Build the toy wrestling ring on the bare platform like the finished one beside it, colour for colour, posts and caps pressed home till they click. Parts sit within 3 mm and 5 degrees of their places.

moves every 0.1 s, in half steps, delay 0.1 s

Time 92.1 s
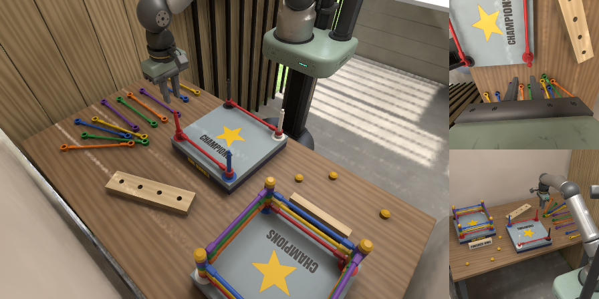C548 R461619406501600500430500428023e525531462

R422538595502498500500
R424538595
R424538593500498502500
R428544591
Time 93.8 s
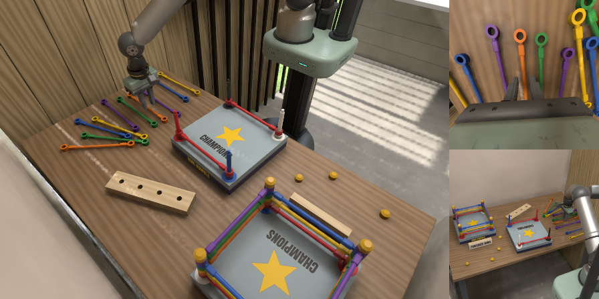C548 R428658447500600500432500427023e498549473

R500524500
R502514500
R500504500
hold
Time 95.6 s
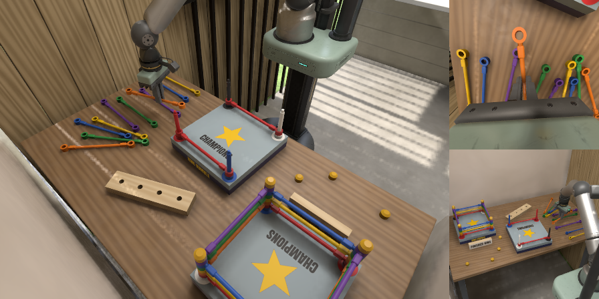C548 R444645440499600499468499405007e509534474

R587432464500436500500
R587432464500436500500
R585432464502434498500
R585434464502434498500
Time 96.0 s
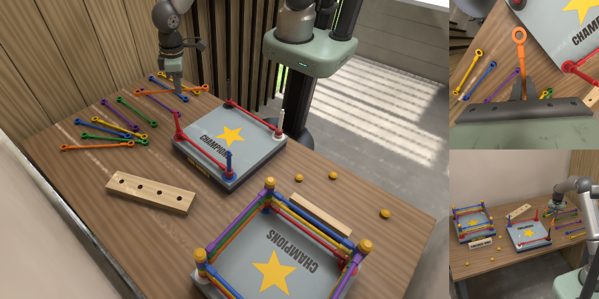C548 R463630432499600500518500402007e521520479

R583434465500436500500
R577444467500442500500
R556478476502458498500
R533514486502476498500
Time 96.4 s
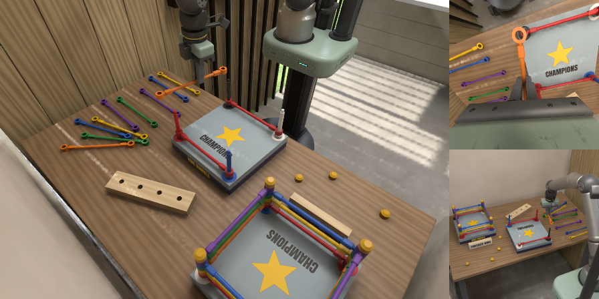C548 R481616424499600500562500421007e532511484

R513534492500490500500
R504538498
R500526500
hold
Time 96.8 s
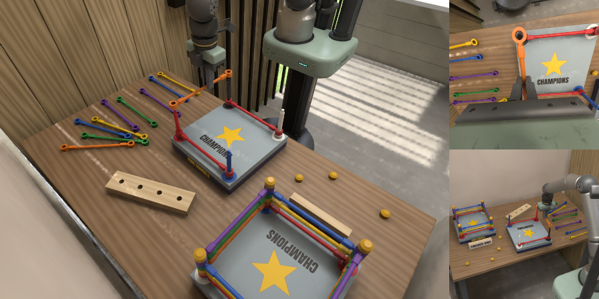C548 R486621422500600501570501429007e532512482

hold
R500500500
R500502500
R500508500
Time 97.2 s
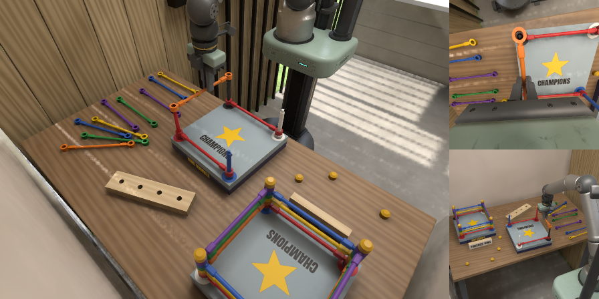C548 R486623422500600501570501429007e531513481

R500516500500498500500
R500520498
R500524500
R500538500
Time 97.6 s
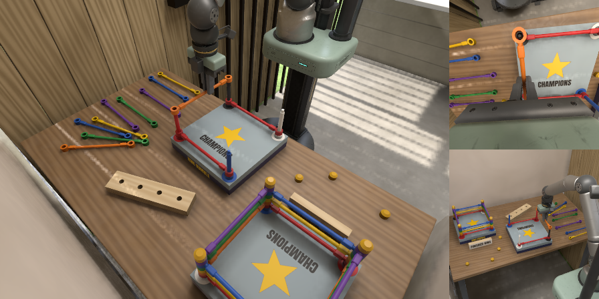C548 R486625422500600500571501429007e530514480

R500552500
R500560500
R500560500
R500548500498500500500
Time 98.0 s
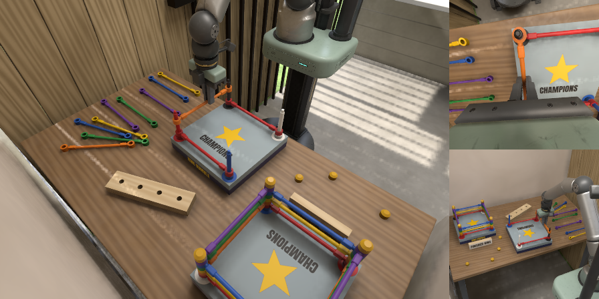C548 R486636422500600501571501429007e527518476

R500530500
R500514500
hold
hold
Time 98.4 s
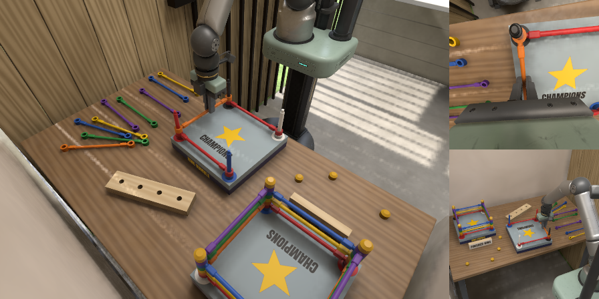C548 R486644422500600500571500429007e525521473

hold
R500500500500500500512
hold
hold
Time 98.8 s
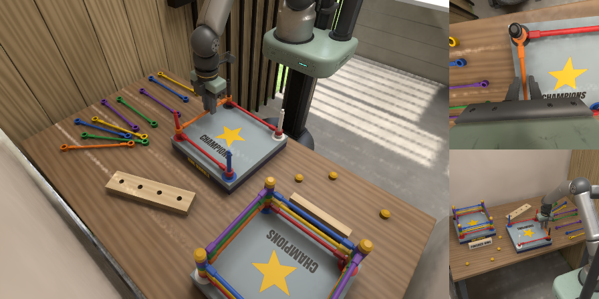C548 R486644422500600500571500429019e525521473

hold
R500484500
R500458500
R492444499500502502496
R477450494498506502500
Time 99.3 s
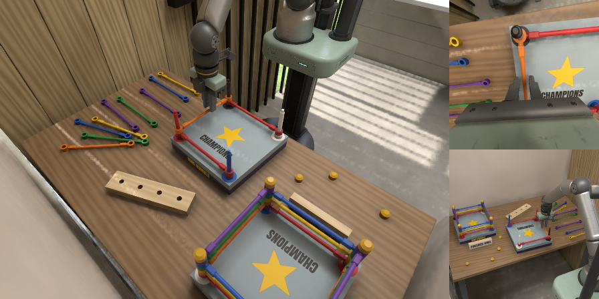C548 R486639422500600500571500429019e526519475

R448474486495514507500
R409506480491526511500
R382526473489532513500
R370530470486534516500
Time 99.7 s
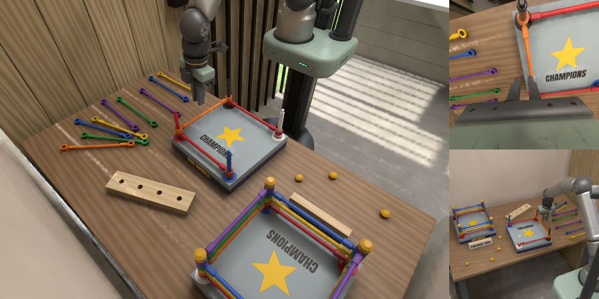C548 R474634419494600496562501422015e524520475

R370528470484536516500
R368530470481536514500
R368530468479536514500
R368530468479536514500
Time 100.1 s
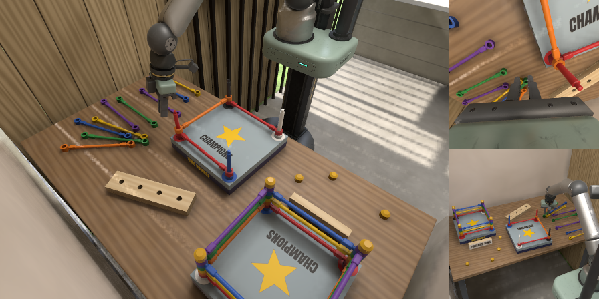C548 R446640413482598488539496408015e513534469

R368528468479536514500
R368530468477534513500
R390528474479528510500
R426530484485520508500
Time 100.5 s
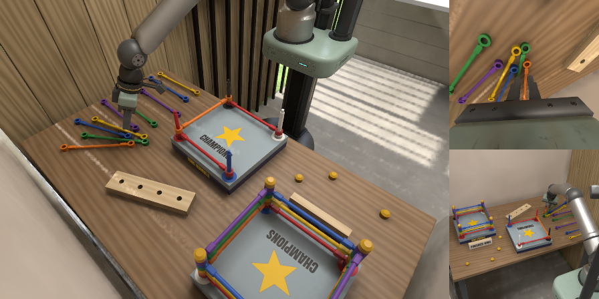C548 R417646406469593480514484402015e502554465

R456532489491510505500
R475540489
R489536491
R498518496
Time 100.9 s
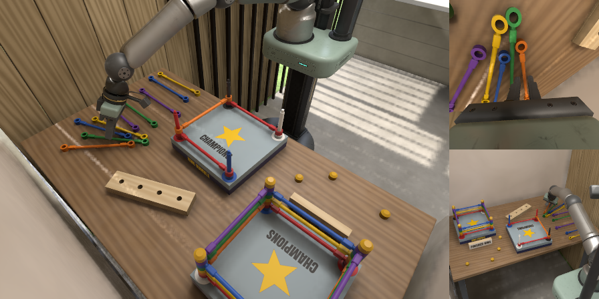C548 R405654403464590477506477403015e496569465

hold
hold
R494510497
R489522495
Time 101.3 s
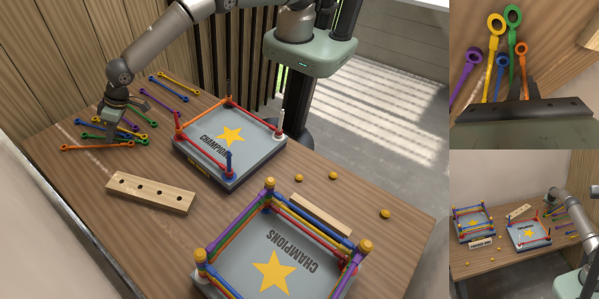C548 R405656403464590477506477403015e495571465

R489526495
R491520495
R494512497
hold
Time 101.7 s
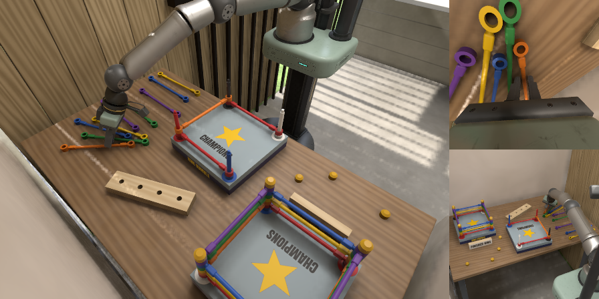C548 R403661402464590477506477403015e494579465

R500500500
R500500500500500500484
hold
hold
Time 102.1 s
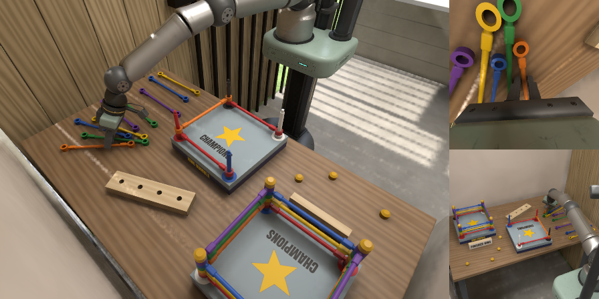C548 R402661402464590477506477403010e494580465

hold
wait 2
R500474500
R500444500
R502412500
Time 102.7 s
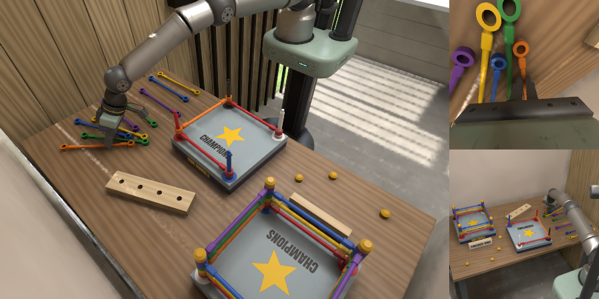C548 R402660401464590477506477403007e494579465

R502392502
R504376502
R508378501
R528394499502496498500
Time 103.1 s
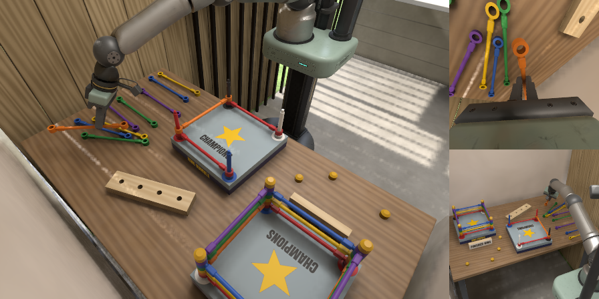C548 R403637402464590476506477403007e496564466

R554412494502492498500
R585440488502486500500
R609470486502482498500
R621490485502480498500
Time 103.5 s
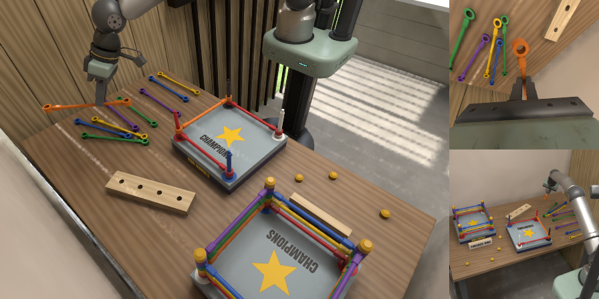C548 R414617400466591475512478403007e505545468

R623498484502478498500
R625500484502478498500
R623498484502480498500
R623498482502480498500
